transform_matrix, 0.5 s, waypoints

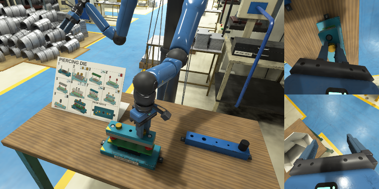R 403 -530 353, 70 -16 -69, -23 -97 0, 94. L 600 324 151, 0 0 -100, 100 -8 0, 25. Base. Camera 960 608 650, -63 -52 -57, -65 76 3
right matrix: 0.677 -0.225 0.701 0.403 -0.158 -0.974 -0.161 -0.530 0.719 -0.002 -0.695 0.353; gripper: 0.094
left matrix: 0.080 0.997 -0.001 0.600 0.997 -0.080 -0.001 0.324 -0.001 -0.001 -1.000 0.151; gripper: 0.025
base: 0.000 0.000 0.000

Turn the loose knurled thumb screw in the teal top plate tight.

left matrix: 0.863 0.506 -0.001 0.601 0.506 -0.863 -0.001 0.325 -0.002 0.001 -1.000 0.151; gripper: 0.000
